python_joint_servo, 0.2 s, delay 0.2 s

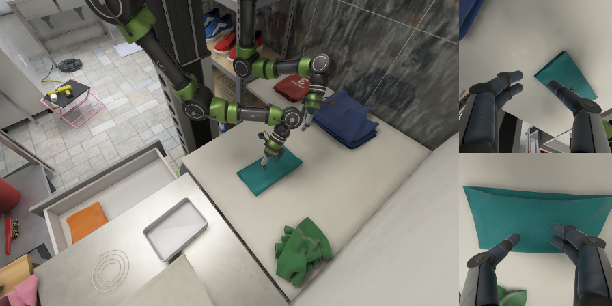R joints -43 19 73 -35 -114 -62, 459 50 921, 0 0 -100, -11 99 0, 48, tips 0 -33 145, 12 33 146, -12 32 147. L joints 17 -6 120 40 -95 125, 441 246 1022, 0 -7 -100, 65 -76 5, 40, tips 0 29 145, 12 -28 147, -12 -28 147. Torso joints 769. Base. Camera 757 -376 1710, -46 33 -82, 61 80 -2
right.servo_j([-0.744, 0.332, 1.281, -0.604, -1.994, -1.082])
right.gripper.move(0.048)
right.move_thumb(0.000, -0.033, 0.145)
right.move_index(0.012, 0.033, 0.146)
right.move_middle(-0.012, 0.032, 0.147)
left.servo_j([0.288, -0.099, 2.101, 0.694, -1.655, 2.186])
left.gripper.move(0.040)
left.move_thumb(0.000, 0.029, 0.145)
left.move_index(0.012, -0.028, 0.147)
left.move_middle(-0.012, -0.028, 0.147)
torso.move(0.769)
base.move(0.000, 0.000, 0.000)

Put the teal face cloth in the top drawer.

right.servo_j([-0.741, 0.401, 1.067, -0.519, -1.945, -0.876])
right.move_thumb(0.000, -0.033, 0.146)
right.move_index(0.012, 0.032, 0.146)
right.move_middle(-0.012, 0.033, 0.146)
left.servo_j([0.289, -0.100, 2.102, 0.694, -1.655, 2.186])
left.gripper.move(0.041)
